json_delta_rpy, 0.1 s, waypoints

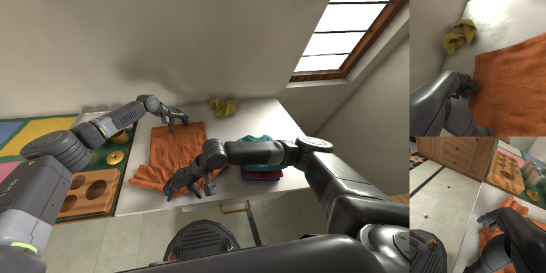R 249 40 854, -25 3 -97, 11 99 0, 96, tips 15 -11 124, 21 103 125, 4 104 125, -13 105 121, -28 103 103. L 610 53 847, 0 0 -100, -50 86 0, 70, tips 15 -4 124, 21 -89 125, 4 -89 125, -13 -90 122, -27 -89 109. Base. Head -8 48. Camera 89 -11 1381, 63 -9 -77, -14 -99 1

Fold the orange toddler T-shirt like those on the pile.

{"right": {"position": {"x": -1.2, "y": -7.9, "z": 24.4}, "rotation": {"roll": 0.0, "pitch": 0.1, "yaw": 0.1}, "thumb": {"thumb_x": 0.5, "thumb_y": 0.3, "thumb_z": -0.2}, "index": {"index_x": 0.0, "index_y": 0.9, "index_z": -0.2}, "middle": {"middle_x": 0.0, "middle_y": 0.1, "middle_z": 0.0}, "ring": {"ring_x": 0.1, "ring_y": -0.9, "ring_z": -0.1}, "little": {"little_x": 0.0, "little_y": 0.2, "little_z": 0.0}}, "left": {"position": {"x": -1.0, "y": 5.2, "z": 23.5}, "thumb": {"thumb_x": 0.0, "thumb_y": -0.1, "thumb_z": 0.0}, "index": {"index_x": 0.0, "index_y": -0.1, "index_z": 0.0}, "middle": {"middle_x": -0.1, "middle_y": -0.6, "middle_z": 0.1}, "ring": {"ring_x": 0.0, "ring_y": -0.2, "ring_z": 0.0}, "little": {"little_x": -0.3, "little_y": -2.8, "little_z": -1.3}}, "base": {"forward": 0.1, "left": -0.1, "turn_left": 0.0}, "head": {"pan": -0.4, "tilt": -0.1}}
